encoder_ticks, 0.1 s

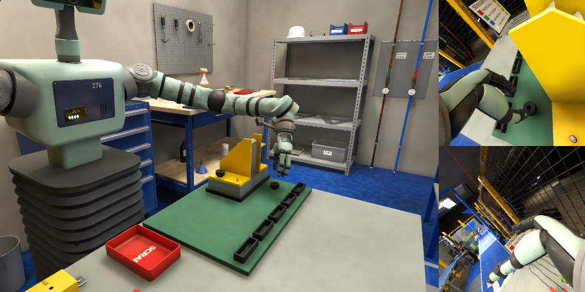R joints 30 114 30 143 -141 85 -36, 387 -233 523, 82 57 -8, 57 -82 -2, 81, tips 13 -10 103, 18 89 104, 3 90 105. L joints 60 52 -39 60 122 -82 -16, 605 282 79, -13 -12 -98, -64 77 -1, 38, tips 13 -14 104, 18 -65 106, 3 -65 105. Torso joints 257. Base. Camera 880 -461 401, -53 79 -30, 83 55 0
2393,3340,2386,3675,448,3016,1635,81,13,-10,103,18,89,104,3,90,105,2729,2638,1609,2725,3436,1112,1866,38,13,-14,104,18,-65,106,3,-65,105,257,0,0,2048

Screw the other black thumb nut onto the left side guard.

2393,3339,2386,3675,447,3017,1634,81,13,-10,103,18,89,104,3,90,105,2718,2626,1609,2711,3424,1122,1847,39,13,-14,104,17,-65,106,3,-65,105,257,0,0,2048
